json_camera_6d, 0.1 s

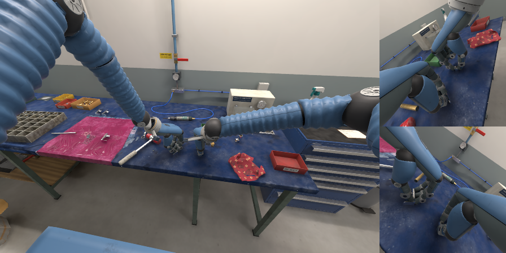R 58 149 832, 0 80 59, -11 -59 80, 2, tips 26 55 197, 29 95 199, 11 72 101, -19 69 90. L -92 144 841, 3 83 56, -73 40 -55, 3, tips 28 -63 195, 37 -92 199, 7 -92 199, -22 -91 193. Camera 640, 0 -80 -59
{"right": {"position": [0.058, 0.149, 0.832], "rotation": [-0.994, 0.063, -0.086, -0.106, -0.590, 0.800], "gripper": 0.002, "thumb": [0.026, 0.055, 0.197], "index": [0.029, 0.095, 0.199], "middle": [0.011, 0.072, 0.101], "ring": [-0.019, 0.069, 0.090]}, "left": {"position": [-0.092, 0.144, 0.841], "rotation": [0.683, 0.391, -0.617, -0.730, 0.405, -0.551], "gripper": 0.003, "thumb": [0.028, -0.063, 0.195], "index": [0.037, -0.092, 0.199], "middle": [0.007, -0.092, 0.199], "ring": [-0.022, -0.091, 0.193]}}

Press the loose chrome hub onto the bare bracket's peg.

{"right": {"position": [0.059, 0.133, 0.821], "rotation": [-0.995, 0.060, -0.082, -0.102, -0.590, 0.801], "gripper": 0.001, "thumb": [0.028, 0.071, 0.193], "index": [0.031, 0.081, 0.195], "middle": [0.011, 0.072, 0.101], "ring": [-0.019, 0.069, 0.091]}, "left": {"position": [-0.092, 0.135, 0.835], "rotation": [0.682, 0.391, -0.618, -0.730, 0.407, -0.549], "gripper": 0.000, "thumb": [0.030, -0.085, 0.187], "index": [0.036, -0.075, 0.193], "middle": [0.008, -0.086, 0.196], "ring": [-0.022, -0.089, 0.192]}}
